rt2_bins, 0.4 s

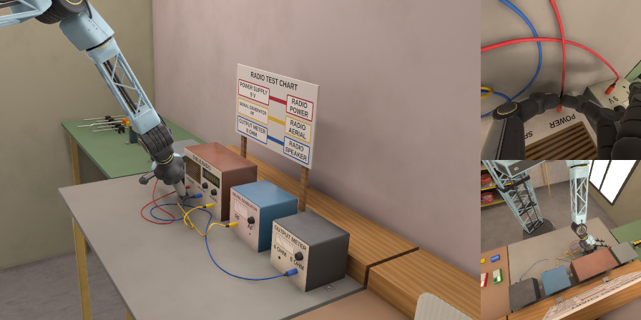R 915 -54 36, 56 11 -82, 42 81 40, 0, tips 0 -14 158, 30 121 160, 0 9 160, -30 120 161. Camera -293 -934 680, 83 44 -34, 48 -88 3

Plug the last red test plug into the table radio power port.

0 130 126 132 128 128 128 254 128 128 128 128 121 133 128 127 127 128 120 133
